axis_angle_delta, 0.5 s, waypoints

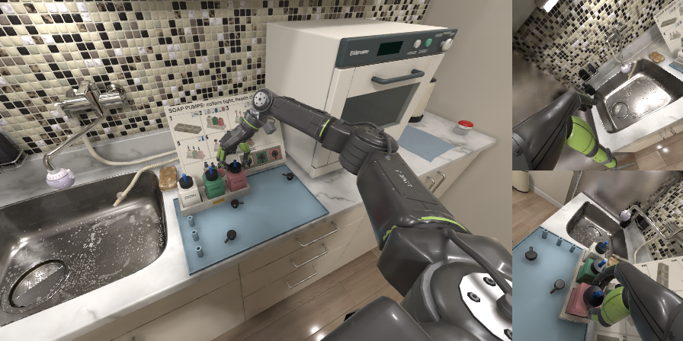R 584 -222 978, -2 1 -100, 25 97 0, 37, tips 16 21 124, 24 73 125, 6 72 125, -9 40 65, -21 39 59. L 364 421 1268, 0 0 -100, -100 0 0, 96, tips 15 12 123, 21 -106 124, 4 -106 125, -13 -107 122, -28 -104 102. Base. Head -28 41. Camera 97 -39 1405, 66 -35 -66, -47 -88 0

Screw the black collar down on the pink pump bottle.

right position: 0.0 0.0 0.0; rotation: 0.02 -0.01 1.00 16.0; gripper: 1.8; thumb: 0.0 1.5 -0.3; index: -0.1 -0.7 -0.1; middle: 0.0 -0.9 -0.2; ring: 0.0 0.0 -0.2; little: 0.1 0.0 -0.2
left position: -0.1 0.1 0.0
base: 0.0 0.0 0.0
